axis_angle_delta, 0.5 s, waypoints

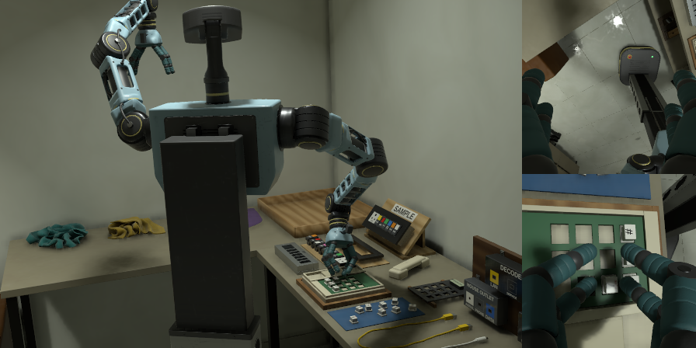R 353 -270 75, -58 -7 -81, -45 86 24, 20, tips 19 -18 131, 19 18 131, -19 18 131, -19 -20 131. L 471 348 710, 0 0 -100, 0 -100 0, 112, tips 19 66 131, 19 -66 131, -19 -66 131, -19 66 131. Base. Camera -1552 -482 836, 95 22 -22, 22 -97 -6

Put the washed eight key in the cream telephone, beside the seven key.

right position: -12.9 -16.5 0.2; rotation: -0.15 -0.64 0.76 23.9; gripper: 2.0; thumb: 0.0 0.0 0.0; index: 0.0 0.0 0.0; middle: 0.0 0.0 0.0; ring: 0.0 0.1 0.0
left position: -0.1 -0.1 0.1; rotation: 0.32 -0.95 0.06 0.1
base: 0.0 0.0 0.0
